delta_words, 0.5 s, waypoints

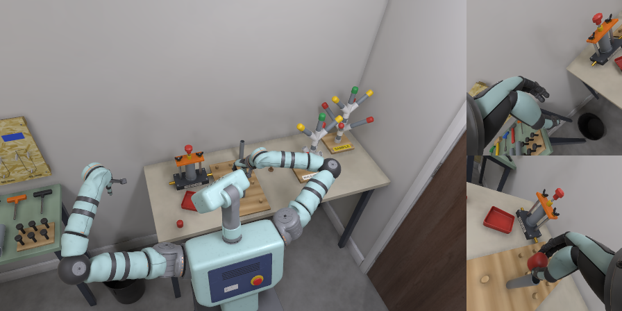R 72 1226 1060, -1 100 0, -73 0 68, 23, tips 13 21 104, 20 58 106, 6 56 105. L -433 1055 835, 0 100 0, 31 0 -95, 40, tips 12 -13 105, 20 -66 106, 5 -65 105. Base. Camera 1417, 2 72 69, 100 -3 0

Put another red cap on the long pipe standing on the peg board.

R right 28 down 6 away 14 tipaway 0 close 15t502521494i498488496m500491496 L right 0 tipaway 0 open 1t500500500i500499500m500500500 B500500500
